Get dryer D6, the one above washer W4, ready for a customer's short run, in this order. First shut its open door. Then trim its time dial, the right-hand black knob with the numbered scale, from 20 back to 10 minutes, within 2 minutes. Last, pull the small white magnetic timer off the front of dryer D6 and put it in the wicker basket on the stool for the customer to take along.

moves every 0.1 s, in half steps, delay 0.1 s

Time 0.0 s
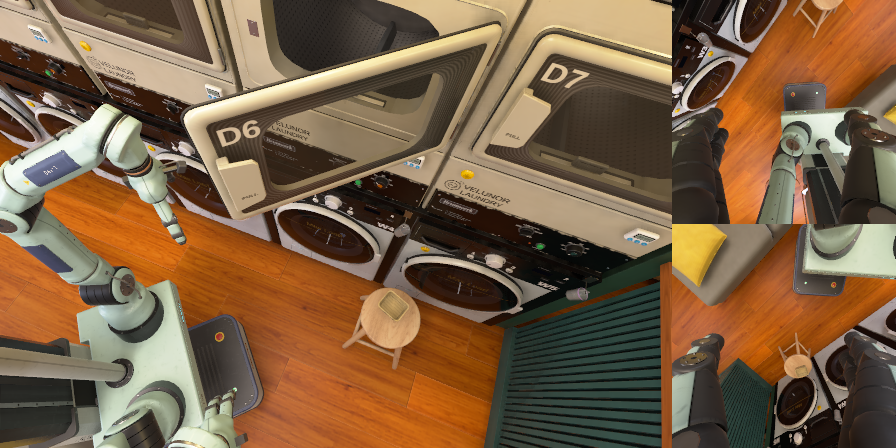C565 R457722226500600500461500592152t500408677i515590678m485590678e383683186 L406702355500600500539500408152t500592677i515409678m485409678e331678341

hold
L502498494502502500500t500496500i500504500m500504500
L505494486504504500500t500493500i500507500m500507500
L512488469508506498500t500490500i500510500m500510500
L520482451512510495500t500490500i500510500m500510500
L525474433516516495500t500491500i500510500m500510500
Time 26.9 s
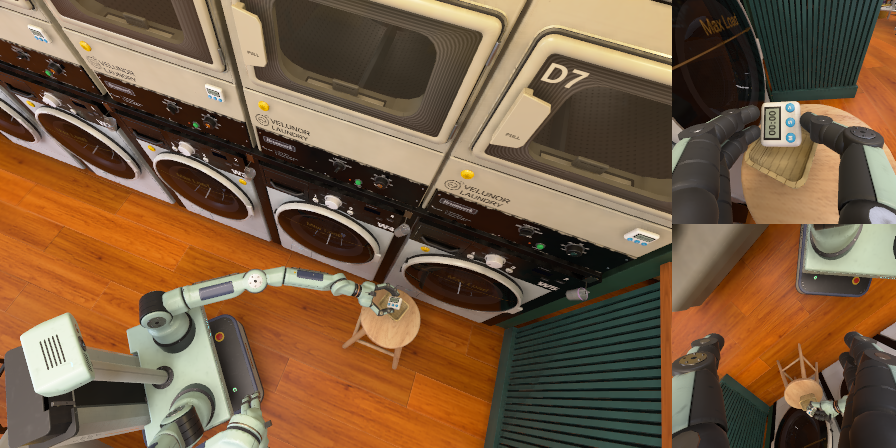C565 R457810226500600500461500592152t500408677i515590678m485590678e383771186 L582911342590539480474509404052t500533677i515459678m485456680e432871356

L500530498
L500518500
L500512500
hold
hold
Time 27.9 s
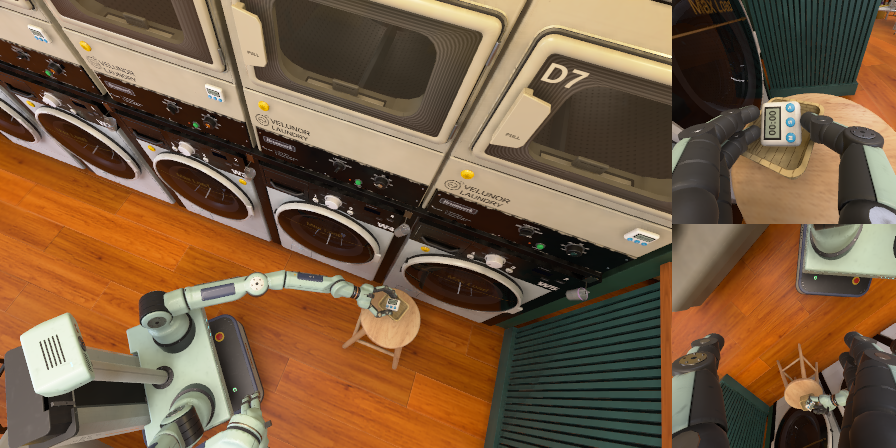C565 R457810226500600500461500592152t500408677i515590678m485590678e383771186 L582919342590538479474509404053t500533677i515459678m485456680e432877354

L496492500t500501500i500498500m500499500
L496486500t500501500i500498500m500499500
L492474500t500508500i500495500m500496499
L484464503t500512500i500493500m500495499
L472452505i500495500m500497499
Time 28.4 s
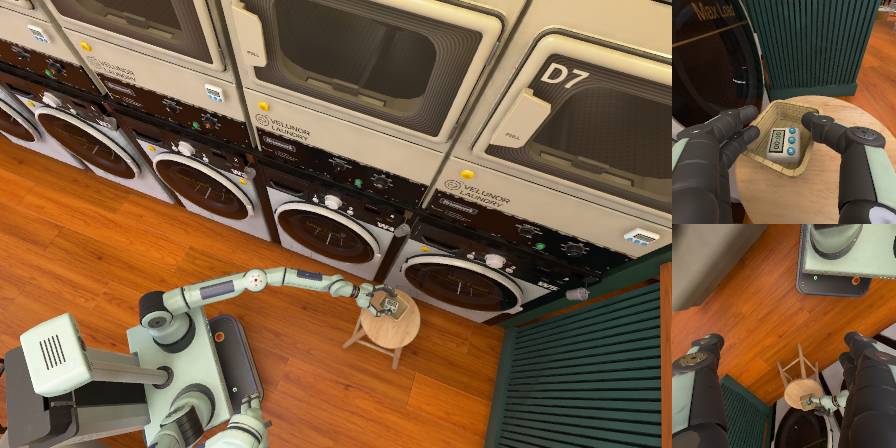C565 R457810226500600500461500592152t500408677i515590678m485590678e383771186 L581916343590538479474509404059t500536677i515456678m485454680e431873359

L462448508i500499500m500500499
L452448510m500502499
L448452511i500502499m500503499
L447452513i500503500
L448454511m500503500
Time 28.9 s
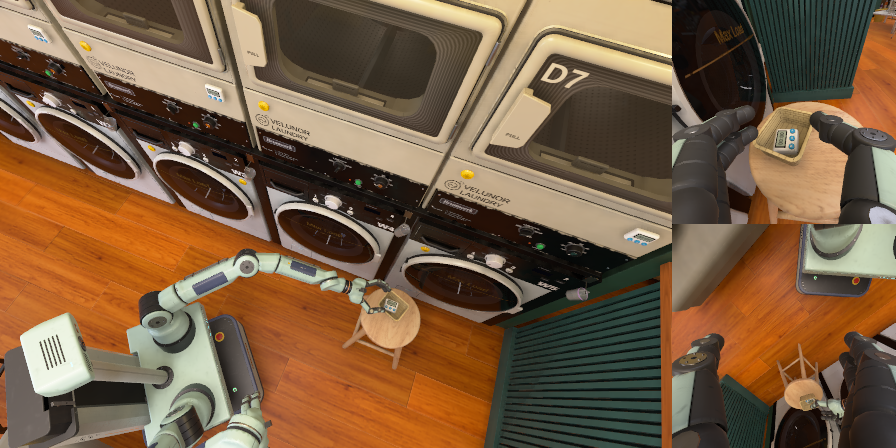C565 R457810226500600500461500592152t500408677i515590678m485590678e383771186 L570902345590538480475509404070t500546677i515453678m485453678e424847370

L456462508m500502500
L470474504i500501500
L484486501
L494494498
hold
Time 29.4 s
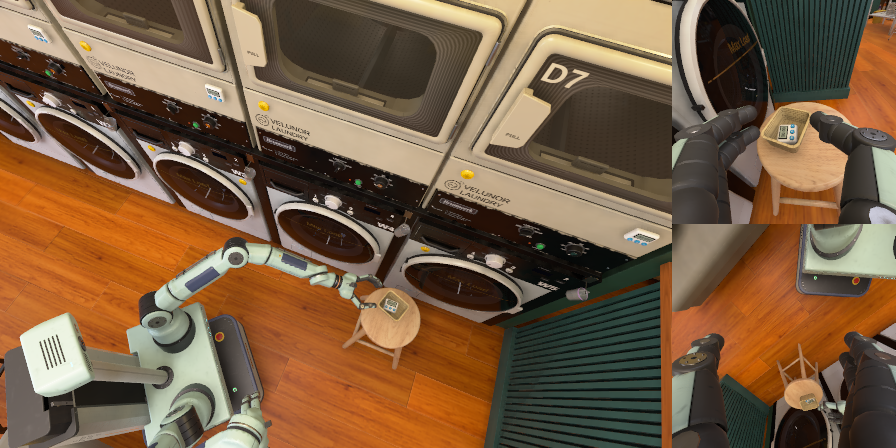C565 R457810226500600500461500592152t500408677i515590678m485590678e383771186 L560894348590538480474509404068t500546677i515455678m485455678e417831374

hold
hold
hold
hold
hold
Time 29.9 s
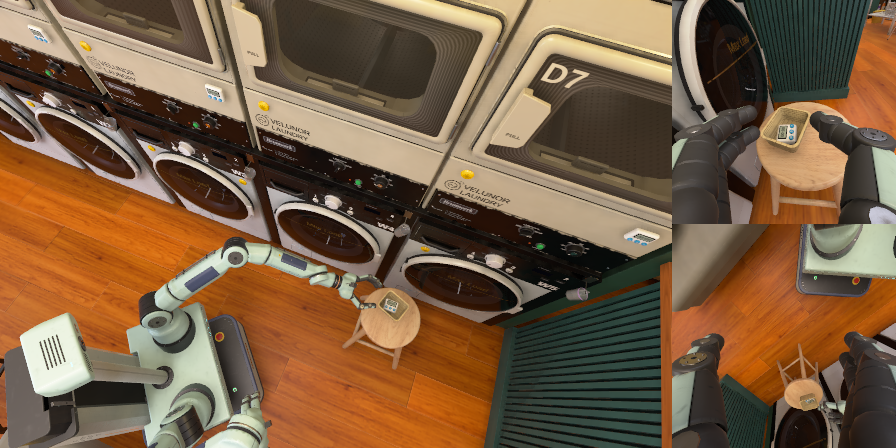C565 R457810226500600500461500592152t500408677i515590678m485590678e383771186 L560894347590538479474509404068t500546677i515455678m485455678e417831374

hold
hold
hold
hold
hold
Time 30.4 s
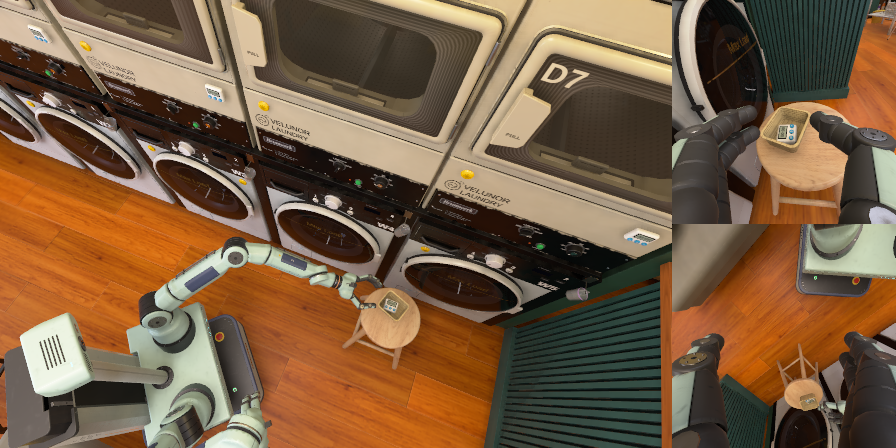C565 R457810226500600500461500592152t500408677i515590678m485590678e383771186 L560894347590538479474509404068t500546677i515455678m485455678e417831374

hold
hold
hold
hold
hold
